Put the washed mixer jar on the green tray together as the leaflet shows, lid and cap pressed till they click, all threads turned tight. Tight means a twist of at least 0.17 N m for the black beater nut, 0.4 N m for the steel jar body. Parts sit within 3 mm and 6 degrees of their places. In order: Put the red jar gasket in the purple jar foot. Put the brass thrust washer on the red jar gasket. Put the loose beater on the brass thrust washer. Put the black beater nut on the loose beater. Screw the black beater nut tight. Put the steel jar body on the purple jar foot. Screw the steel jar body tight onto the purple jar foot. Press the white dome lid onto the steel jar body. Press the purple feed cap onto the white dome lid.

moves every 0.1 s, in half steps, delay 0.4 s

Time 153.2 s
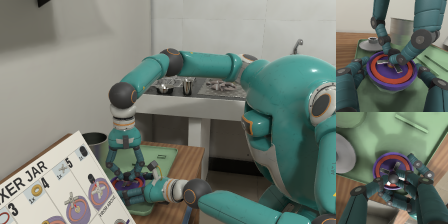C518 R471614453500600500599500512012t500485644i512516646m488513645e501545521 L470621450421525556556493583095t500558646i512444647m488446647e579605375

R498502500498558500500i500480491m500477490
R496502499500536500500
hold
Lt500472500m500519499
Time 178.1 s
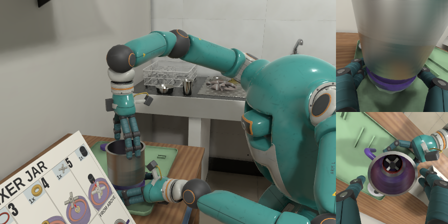C518 R471589454500600501545501411120t500431646i512568647m488568646e506530519 L470621450421525556556493582095t500558646i512444647m488446647e579604376

R487482504497478504500t500505500i500496500m500495500
R475466506495454509500t500513500i500488500m500487500
R464468511492430513500
R458482512493412517500t500509500i500489500m500488500
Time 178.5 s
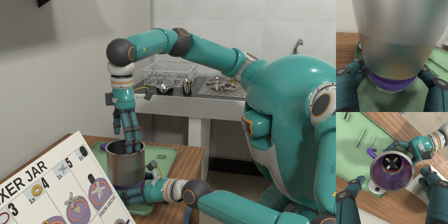C518 R471586454500600501545500411120t500431645i512568647m488568646e507529518 L470621450421525556556493582095t500558646i512444647m488446647e579605376

R454492513495408521500t500505500i500489500m500488500
R452496513496406524500t500504500i500488500m500487500
R452498513500406526500t500505500i500489500m500488500
R452500513501406531500t500507500i500488500m500488500
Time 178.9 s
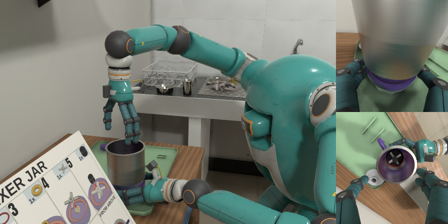C518 R465581455494600495577502436097t500443645i512558647m488557646e505527523 L470621450421525556556493582095t500558646i512444647m488446647e579605376

R452506513503408533500t500508500i500488500m500489500
R452512513507408533500t500509500i500490500m500495500
R458520512511410536500t500509500i500495500m500495500e487512534
R460528510514412541500t500509500i500497500
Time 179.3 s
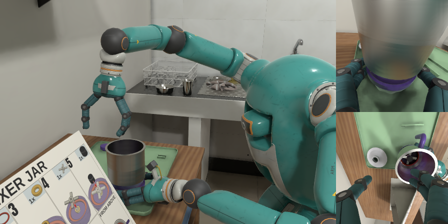C518 R455580457484598486599515492081t500447645i512546647m488544646e503528530 L470621450421525556556493582095t500558646i512444647m488446647e579605376

R466536509516412543500t500501500m500499500
R473540508518414543500t500506499i500493499m500494499
R479546507519416545500t500503500i500499500m500499500
R485548504521418548500t500505500
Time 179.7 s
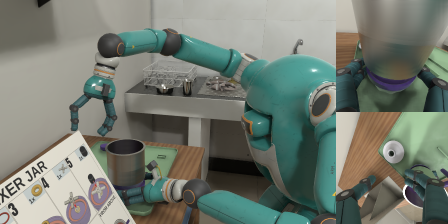C518 R445582460473593476574536557062t500457646i512535647m488536646e499531538 L470621450421525556556493582095t500558646i512444647m488446647e579605376

R489550504525420550500t500505500i500498500m500498500
R489550504528422553500t500502500i500501500m500501500
R490552502530426553500
R490552500530430553500e496518514
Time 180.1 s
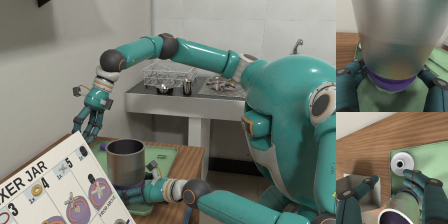C518 R438591461462586466510540591051t500463645i512531646m488531646e496536547 L470621450421525556556493583095t500558646i512444647m488446647e579605376

R490546500524444544500e497514508
R492534499518462531500
R494524501511478518500
R496512499504490511500
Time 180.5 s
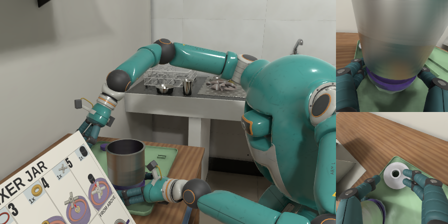C518 R436601462453577458445512583049t500466645i512532647m488532646e495541553 L470621450421525556556493583095t500558646i512444647m488446647e579605376

R498504500501496504500
R500502500
hold
hold
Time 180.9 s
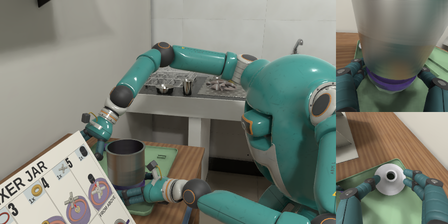C518 R434609461449571452422484561050t500466645i512533647m488533646e494544554 L470621450421525556556493583095t500558646i512444647m488446647e579605376

hold
R486522486
R476542472
R482552475
R490546488
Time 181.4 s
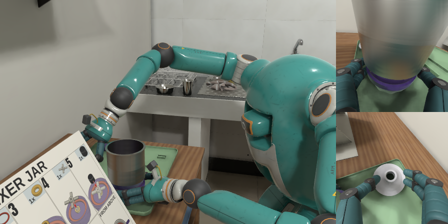C518 R434610461448571452421482559050t500466645i512533647m488533646e494545554 L470621450421525556556493583095t500558646i512444647m488446647e579605376

R496528497
hold
hold
Rt500504500i500496500m500496500
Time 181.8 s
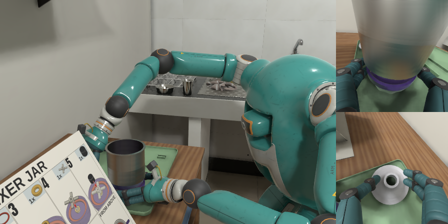C518 R430618457448571452421483559050t500466645i512533647m488533646e493552547 L470621450421525556556493583095t500558646i512444647m488446647e579605376

Rt500512500i500488500m500489500
Rt500509500i500492500m500492500
Rt500504499i500496499m500497499
Rt500508497i500494498m500493498
Rt500514495i500490497m500488497
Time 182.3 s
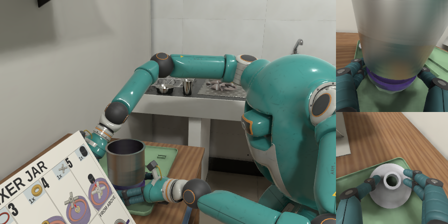C518 R430620457448571452421483559049t500466645i512532647m488532646e493553547 L470621450421525556556493583095t500558646i512444647m488446647e579605376

Rt500514495i500490497
Rt500513496i500492498m500486497
Rt500512497i500495499m500484496
Rm500483496
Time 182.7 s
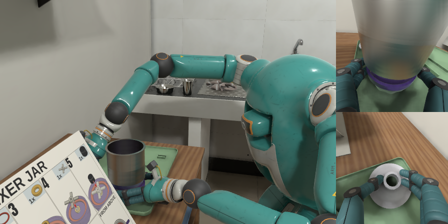C518 R430620457448571452421483559033t500474645i512524646m488526646e493553547 L470621450421525556556493583095t500558646i512444647m488446647e579605376

Ri500498500m500482495
R500498500t500512496i500498500m500481495
R502474500
R504444501
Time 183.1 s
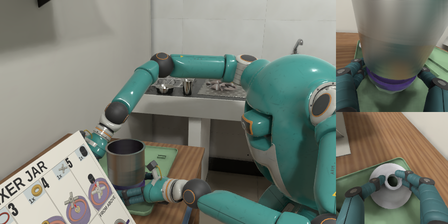C518 R430620457448571452421482559024t500478644i512513643m488527647e493553547 L470621450421525556556493583095t500558646i512444647m488446647e579605376

R510416500
R514398500e510436516
R518390501t500511497e513434518
R524388502i500501500m500482495e515434518
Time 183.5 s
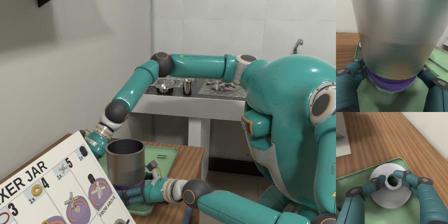C518 R430618457448571452421482559023t500479644i512511643m488527647e493552548 L470621450421525556556493583095t500558646i512444647m488446647e579605376

R544400505t500510497
R566416508i500501501m500483496
R586438509t500510497i500501501m500485496
R604470509t500509497i500501501m500484496
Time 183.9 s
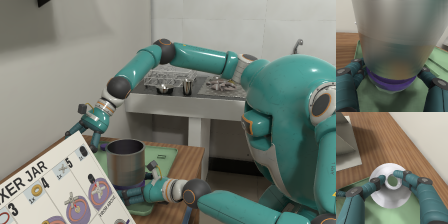C518 R434594457448570452421482559023t500478645i512511643m488527647e496535552 L470621450421525556556493583095t500558646i512444647m488446647e579605376

R612488511i500501500m500486496
R612496511t500508498m500486497e517468519
R604502509t500507498i500502500e517468509
R592504510m500485496
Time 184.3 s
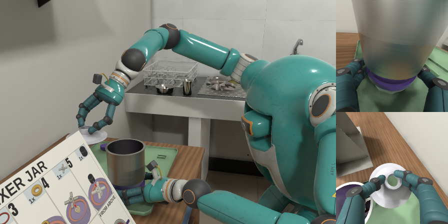C518 R447579459448570452421482559024t500478645i512512644m488527647e500526558 L470621450421525556556493583095t500558646i512444647m488446647e579605376

R564508508
R538512504
R518510501
R508506499t500509497i500499500m500485496
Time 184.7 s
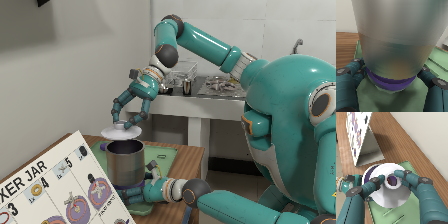C518 R471577461448570452421482559025t500478645i512513644m488527647e503519562 L470621450421525556556493583095t500558646i512444647m488446647e579605376

Rt500510497m500484496
hold
hold
hold
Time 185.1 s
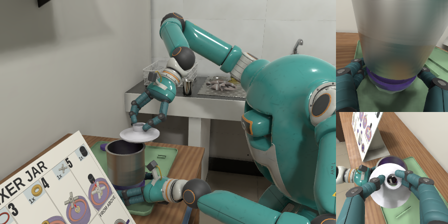C518 R481579463448570452421482559026t500477645i512514644m488526647e504518563 L470621450421525556556493583095t500558646i512444647m488446647e579605376

Rt500509497m500487496
hold
R500500500t500508498i500501501
Rm500486496
R498500498
R486502488t500508498
R472504473502500502500m500488497
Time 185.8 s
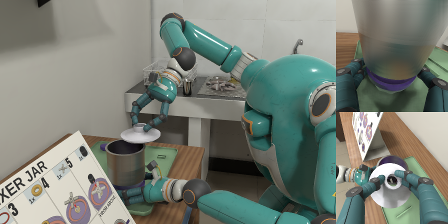C518 R482579463448571452421482559025t500477645i512513644m488526647e504518562 L470621450421525556556493583095t500558646i512444647m488446647e579605376

R463504466t500507498i500501500
R463504466502500502500
R472508473t500506498m500489497
R482512483500500502500i500501500m500488497
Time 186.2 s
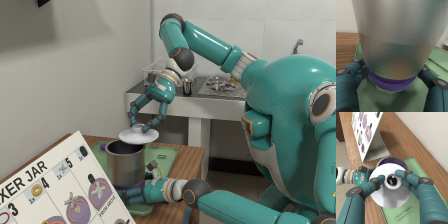C518 R480579461448571452421482559026t500477645i512514645m488526647e504518561 L470621450421525556556493583095t500558646i512444647m488446647e579605376

R491512495t500507498
R496512499t500508498i500499500m500487497
R500512500t500509497
R500510500m500486496e501500496
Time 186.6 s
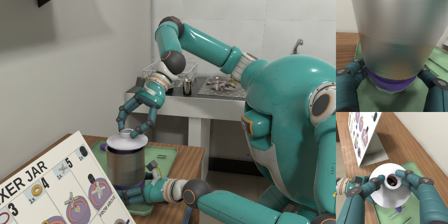C518 R473581454447570453422480559027t500477645i512515645m488526647e502521555 L470621450421525556556493583095t500558646i512444647m488446647e579605376

R500508500e503494496
R502506500t500508498e500500498
Rm500488497
R500504502500500500500
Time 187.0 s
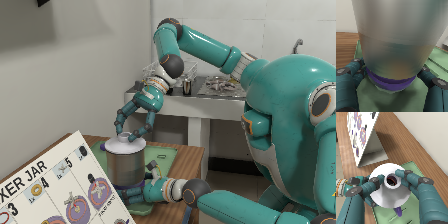C518 R472583454446570453422480559027t500477645i512515645m488526647e501522554 L470621450421525556556493583095t500558646i512444647m488446647e579605376

Rt500507498i500501500
hold
Rt500506498m500489497
R500510500m500488497
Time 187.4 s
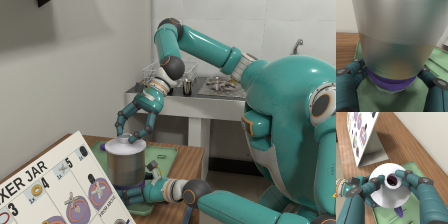C518 R472584454446570453422480559026t500477645i512514645m488526647e501522553 L470621450421525556556493583095t500558646i512444647m488446647e579605376

R500518500t500507498m500487496
R500524502t500508498i500499499m500486496
R500528502t500508498i500498499m500485496
R500530502t500510497i500497499m500483495
R500532502t500513496i500496499m500485497
Rt500514495i500495499m500484496
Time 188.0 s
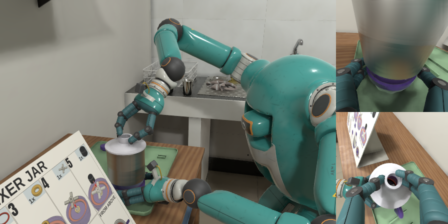C518 R472584453446569452422479559026t500477645i512515645m488526647e501523553 L470621450421525556556493583095t500558646i512444647m488446647e579605376

R499532504t500515495i500494499m500483496
hold
Ri500493498
R497530504
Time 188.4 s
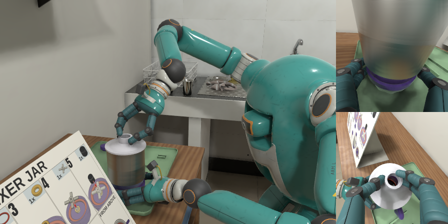C518 R472585453445568452422479559026t500478645i512516644m488527647e501523553 L470621450421525556556493583095t500558646i512444647m488446647e579605376

R497520504
R499508504
R497500504
R498494502t500513496i500496500
R498494502t500512496m500483496
Rt500510497i500502501m500484497
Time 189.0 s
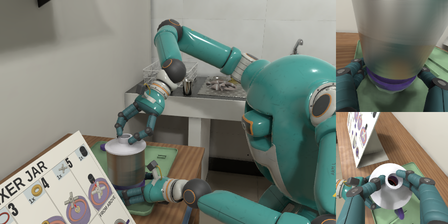C518 R472585453445568452422479559025t500479644i512516644m488527647e501523553 L470621450421525556556493583095t500558646i512444647m488446647e579605376

Rt500508498i500503501m500486497
Rt500506498i500504501m500487497
R500500500t500504499i500505502m500489498
R500496500t500503499i500505501m500490498
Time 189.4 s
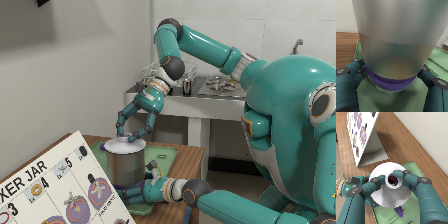C518 R472584454446570453422480559023t500479645i512511644m488528647e501523553 L470621450421525556556493583095t500558646i512444647m488446647e579605376

R500492500m500491498
R500490500
R498492500t500506498m500491498
Rt500508497i500498499m500489497
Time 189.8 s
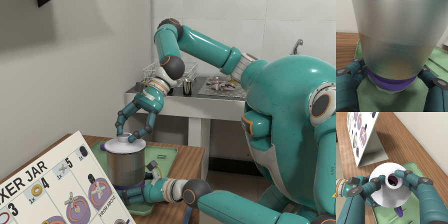C518 R472584454446570453422480559025t500478645i512514645m488528648e501523554 L470621450421525556556493583095t500558646i512444647m488446647e579605376

Rt500509497i500497499
Rt500509497m500488497
Rt500510497i500498500m500487497
R500502500
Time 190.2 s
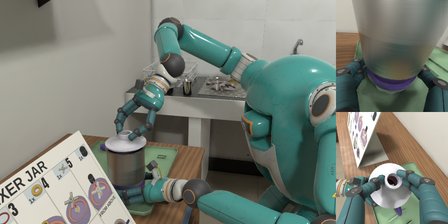C518 R472581454446570453422480559028t500477645i512518645m488527648e501522554 L470621450421525556556493583095t500558646i512444647m488446647e579605376

R500508500t500509497
R500514500
R500514500t500507498i500501500m500488497
R500512500t500506498m500489497e501498496
R500510500i500502500
